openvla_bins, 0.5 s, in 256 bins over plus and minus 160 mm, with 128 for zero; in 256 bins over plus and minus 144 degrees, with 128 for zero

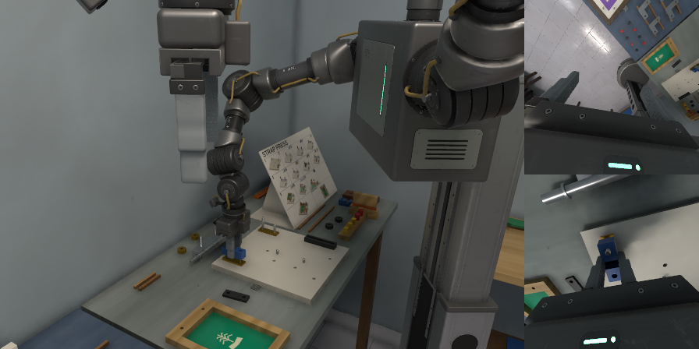R -83 228 1227, -2 94 35, 50 -30 81, 24. L -57 -27 394, -2 93 36, -2 -36 93, 110. Base. Camera 703, 2 -93 -36

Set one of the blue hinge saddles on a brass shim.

127 139 132 128 128 128 90 128 128 128 128 128 128 255 128 128 128
